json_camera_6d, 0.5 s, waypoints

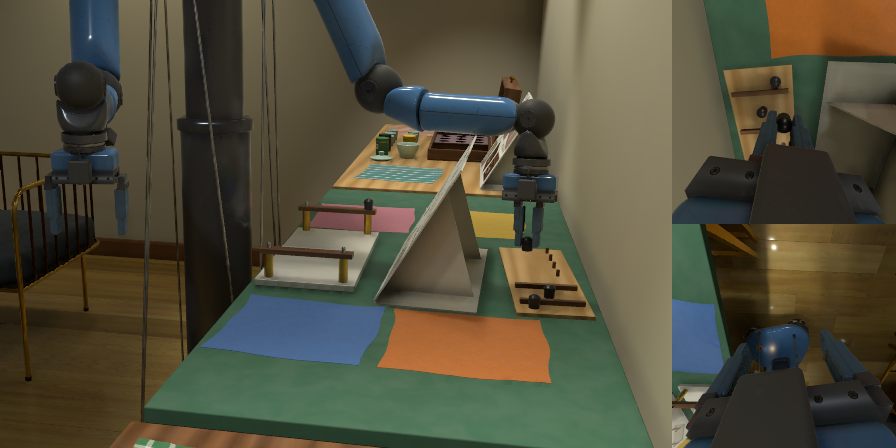R -396 3 1310, -2 97 26, -100 0 -5, 94. L 357 30 1519, -3 99 11, -93 -7 36, 21. Base. Camera 1338, 2 -97 -26
{"right": {"position": [-0.396, 0.003, 1.310], "rotation": [0.046, 0.259, -0.965, -0.999, -0.005, -0.049], "gripper": 0.094}, "left": {"position": [0.357, 0.030, 1.519], "rotation": [-0.369, 0.092, -0.925, -0.929, -0.065, 0.364], "gripper": 0.021}, "base": [0.000, 0.000, 0.000]}

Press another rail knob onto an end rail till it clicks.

{"right": {"position": [-0.397, 0.003, 1.310], "rotation": [0.046, 0.258, -0.965, -0.999, -0.004, -0.049], "gripper": 0.094}, "left": {"position": [0.295, -0.139, 1.469], "rotation": [-0.048, 0.031, -0.998, -0.983, 0.177, 0.053], "gripper": 0.000}, "base": [0.000, 0.000, 0.000]}
